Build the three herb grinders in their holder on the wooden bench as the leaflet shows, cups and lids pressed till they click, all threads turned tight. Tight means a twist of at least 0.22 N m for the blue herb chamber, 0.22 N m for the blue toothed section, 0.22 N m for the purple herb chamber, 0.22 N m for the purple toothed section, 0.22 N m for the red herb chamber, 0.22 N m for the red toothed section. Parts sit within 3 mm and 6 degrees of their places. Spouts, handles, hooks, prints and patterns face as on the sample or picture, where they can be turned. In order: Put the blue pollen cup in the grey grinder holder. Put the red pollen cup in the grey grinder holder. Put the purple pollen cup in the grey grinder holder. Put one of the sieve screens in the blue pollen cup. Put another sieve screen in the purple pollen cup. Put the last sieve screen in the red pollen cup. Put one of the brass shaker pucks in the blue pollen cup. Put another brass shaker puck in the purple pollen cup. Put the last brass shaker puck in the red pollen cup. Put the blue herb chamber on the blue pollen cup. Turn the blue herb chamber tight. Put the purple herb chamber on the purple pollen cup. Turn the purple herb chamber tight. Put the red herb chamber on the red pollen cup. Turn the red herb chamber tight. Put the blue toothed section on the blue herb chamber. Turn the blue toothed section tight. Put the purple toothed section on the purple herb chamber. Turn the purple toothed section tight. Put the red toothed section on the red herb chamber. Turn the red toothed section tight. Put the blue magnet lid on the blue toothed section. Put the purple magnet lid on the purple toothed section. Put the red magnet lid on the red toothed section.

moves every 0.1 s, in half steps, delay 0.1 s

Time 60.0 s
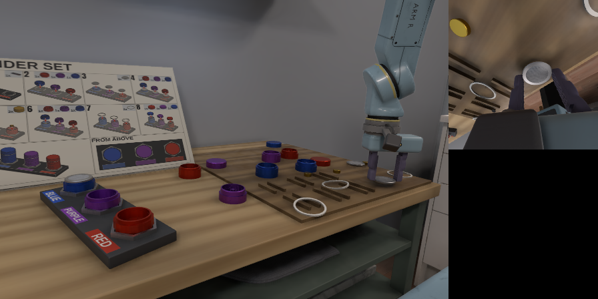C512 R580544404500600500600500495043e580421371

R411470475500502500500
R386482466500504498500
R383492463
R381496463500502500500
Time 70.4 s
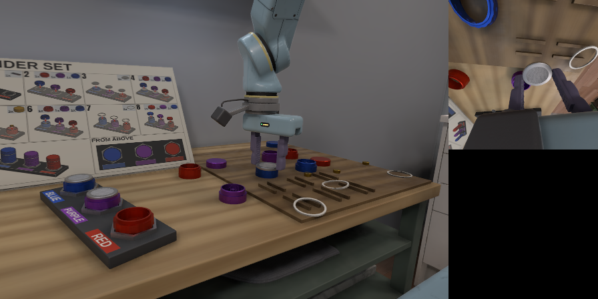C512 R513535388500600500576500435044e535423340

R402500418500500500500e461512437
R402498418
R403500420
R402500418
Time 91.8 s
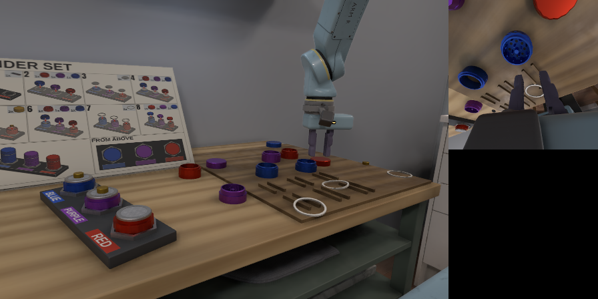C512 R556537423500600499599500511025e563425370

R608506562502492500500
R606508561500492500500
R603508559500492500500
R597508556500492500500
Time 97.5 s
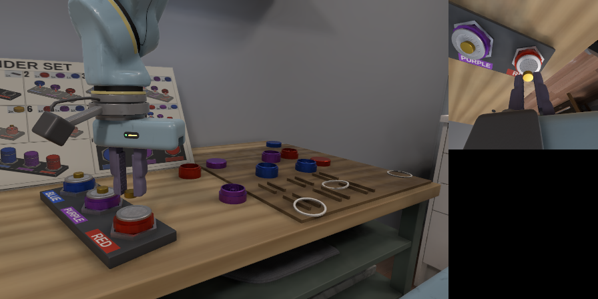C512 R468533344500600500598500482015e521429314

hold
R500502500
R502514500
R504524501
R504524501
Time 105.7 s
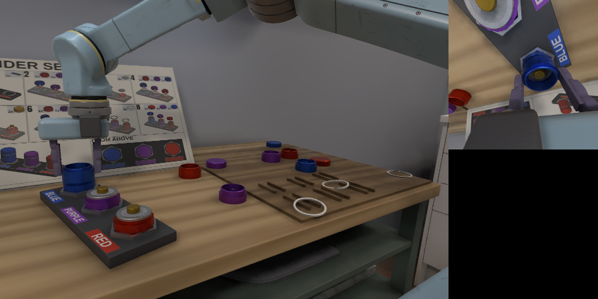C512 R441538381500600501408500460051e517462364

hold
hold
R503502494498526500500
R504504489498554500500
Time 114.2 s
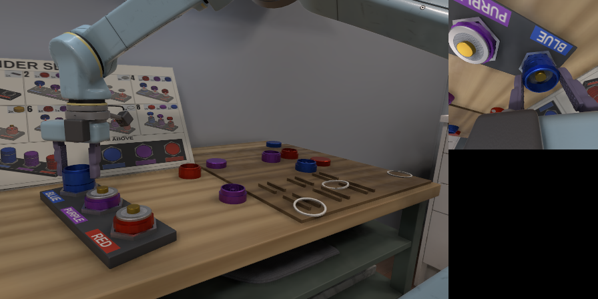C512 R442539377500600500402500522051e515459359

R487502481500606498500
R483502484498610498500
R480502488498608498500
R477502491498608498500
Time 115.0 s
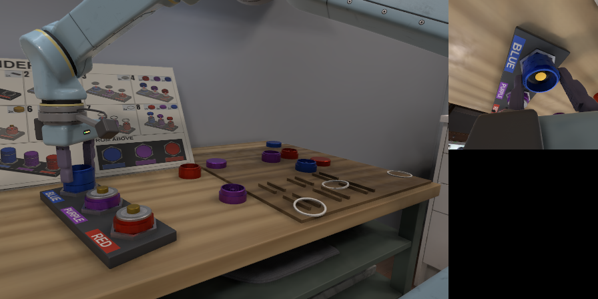C512 R434539372500600501527499596051e507462346

R480504520498616500500
R483504525498616500500
R489504526500608500500
R495504526500588500500
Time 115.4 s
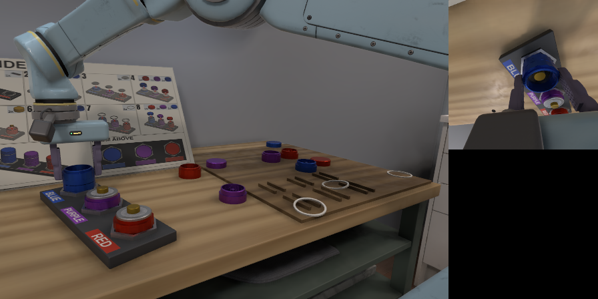C512 R430539375501600500591499542051e502471344

R500504522500572500500
R502504521500560500500
R502504519500554500500
R504504519500554500500
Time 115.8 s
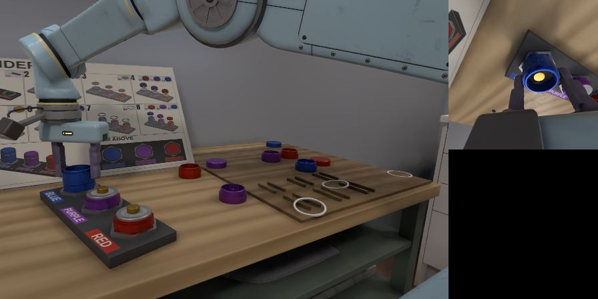C512 R429539378500600499600500490051e501475344

R504504519500552498500
R507504518500552498500
R509504518500552498500
R509504516500550498500
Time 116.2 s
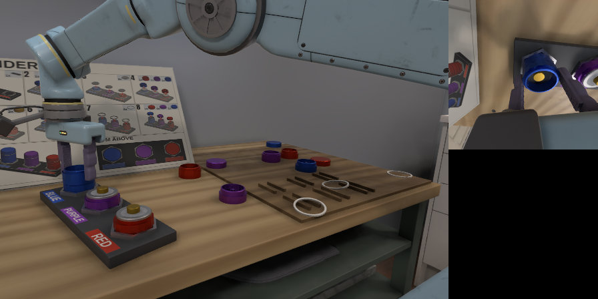C512 R429539381500600499588500452051e501477345

R511504516500552498500
R511504516500552498500
R513504515500552498500
R514504513500552498500
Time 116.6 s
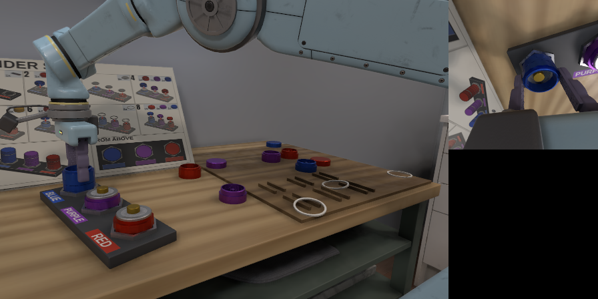C512 R431539382499600500562500422051e501476344

R514504513500552498500
R514504511500552498500
R516504511498552498500
R517504509498552498500
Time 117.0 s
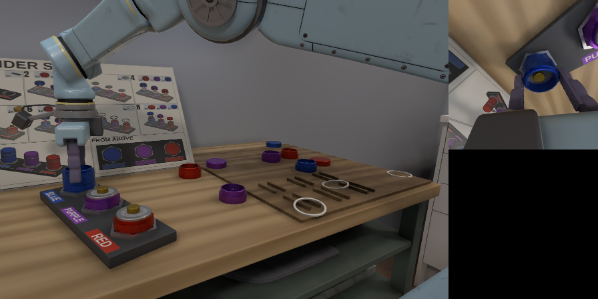C512 R433539384499600500527500404051e501473343

R517504507498552498500
R515504505498552498500
R517504505498554498500
R516504503498554498500
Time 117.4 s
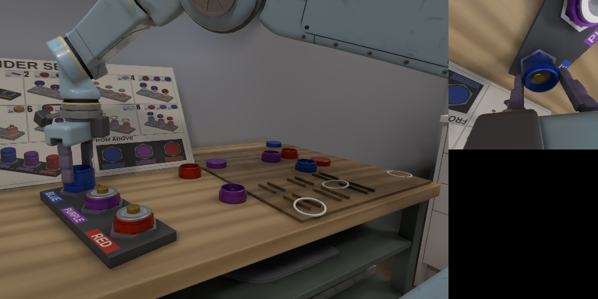C512 R436539384499600500488500401051e501471340

R516504501498554498500
R514504501498552498500
R514504501498552498500
R515504499498554498500
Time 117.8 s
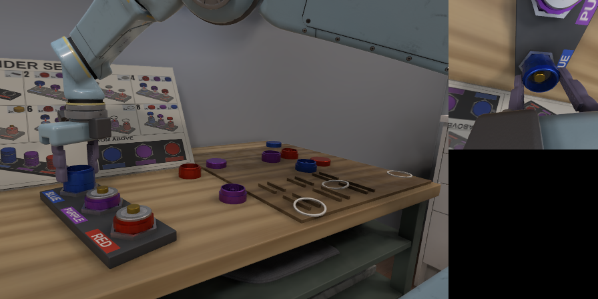C512 R438539383500600500450500413051e501469337

R513504496500554498500
R513504496500552498500
R511504496500554500500e491506474
R511504496500554498500e488516467
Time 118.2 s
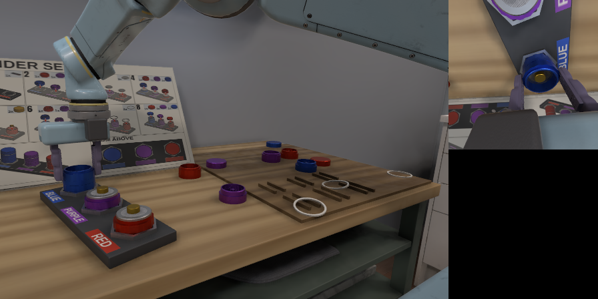C512 R440539382500600500420500440051e500468332

R511504496500552498500e483528462
R511506498500544498500e476550457
R510506500500540498500e474568454
R506504501502530498500e480562468
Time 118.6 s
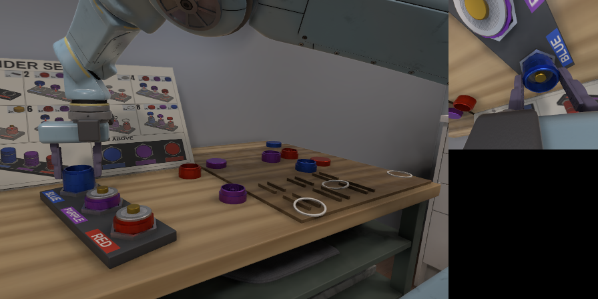C512 R441539379499600499404499471051e496474324

hold
R505504507502504498500
hold
hold
R507502503502502498512
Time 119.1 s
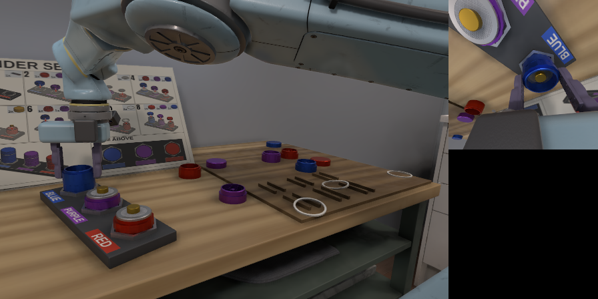C512 R441539379499600499402499481051e494481319

R508500502502498498500
R503500505500476498500
R498500510500448500500
R492502519500422500500
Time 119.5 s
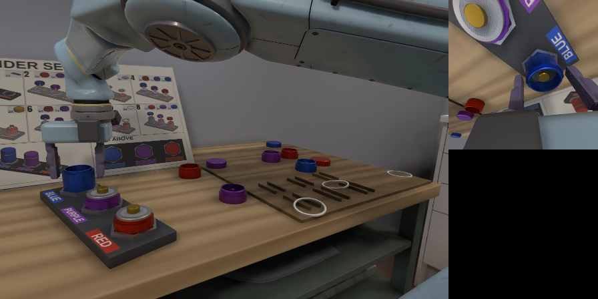C512 R442539379500600500403500474063e494480320

R486500522500402500500e509496538
R480500521500394500500
R479502516500392502500
R475500512500392502500
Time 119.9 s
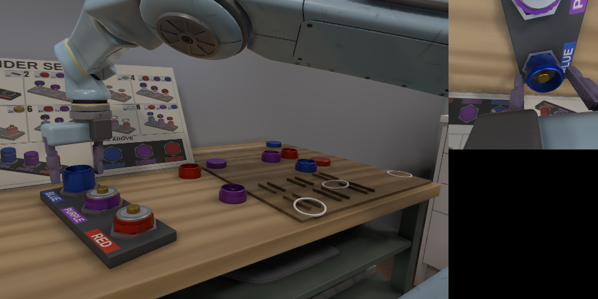C512 R439539384501600500441500419063e496479327

R472500507500392500500
R471500501498394500500
R473502495498392500500
R475502491500390502500
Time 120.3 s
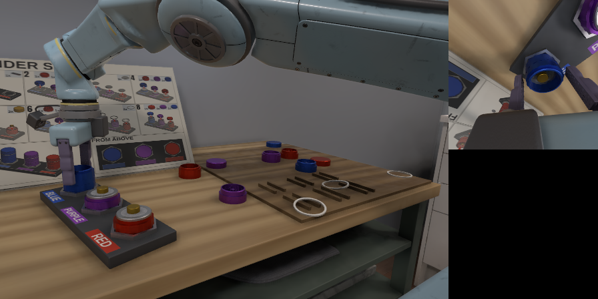C512 R434539385500600500518500402063e498480337

R477500483500394502500
R485498483500412500500
R493500484500432500500
R498500487500460500500
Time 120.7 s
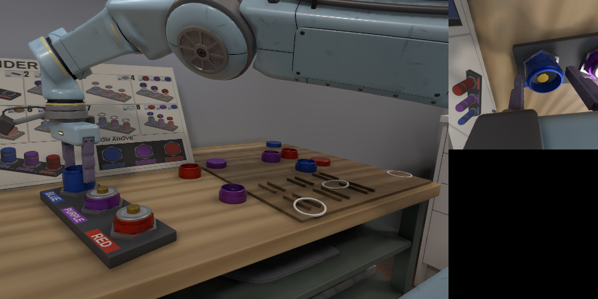C512 R429539382500600500581500441063e499483341

R501500494500486500460
R504500499500500500460
R504500499500502500460
R500500498500500500460
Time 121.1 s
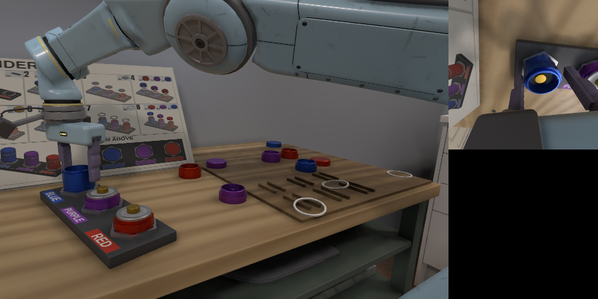C512 R429539381500600500590500456055e499481340

R500502500500500500490
R500502500500500500490
R500502500500500500490
hold
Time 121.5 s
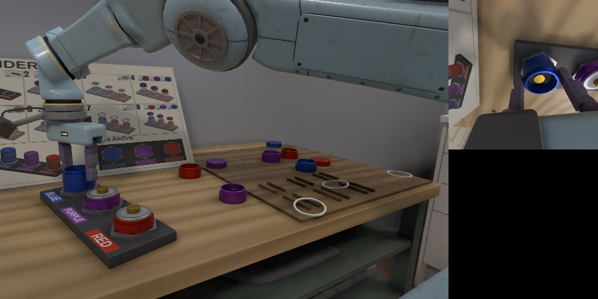C512 R429539381500600500590500456051e499480339

hold
R501502504500522500500
R504502509500546500500
R506500509500554500500e495506493
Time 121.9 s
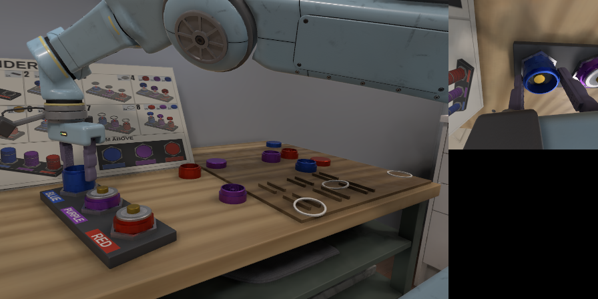C512 R430539381500600500585500447051e499480339

R506500509500554500500
R509500508500554500500
R509500508500554500500
R509500508500554498500
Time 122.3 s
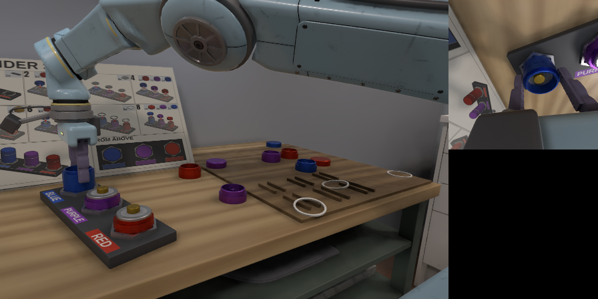C512 R432539383500600500557500418051e498481338

R509500506500554498500
R509500506500554500500
R509500504500554500500
R509500504500554500500
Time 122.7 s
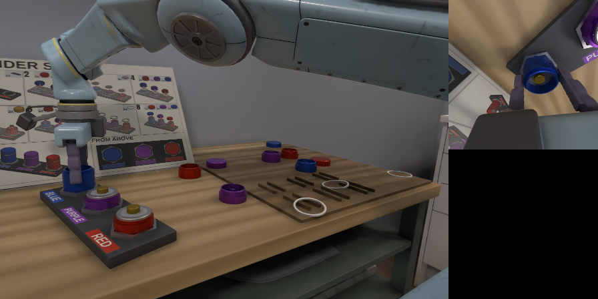C512 R434539384500600500521500402051e498479335

R510500502500554500500
R510500502500554500500
R510500502500552500500
R508500502500540500500
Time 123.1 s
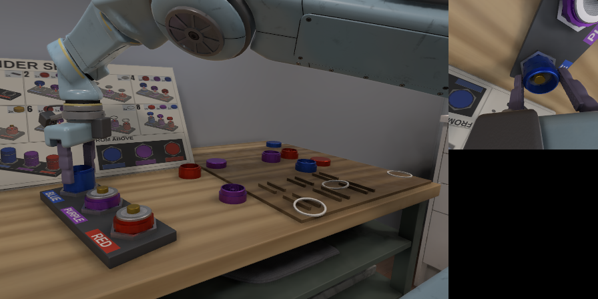C512 R437539384500600500482500402051e497478332

R504500501500528500500
R504500503500520500500
R502500502500518500500
R502500502500518500500
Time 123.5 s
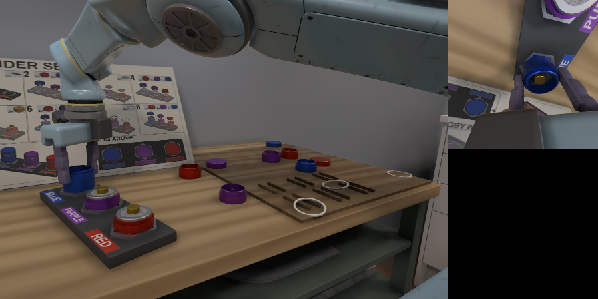C512 R438539383500600500463500407051e496478329

R504500503500522500500
R506500501500534500500
R509500498500548500500
R509500498500554498500e493514482
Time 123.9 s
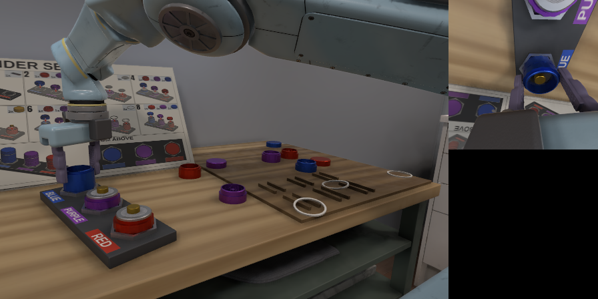C512 R439539382500600500445500417051e496478328

R507500497500554498500
R507500495500556500500
R507500495500554500500
R497500504500480500500
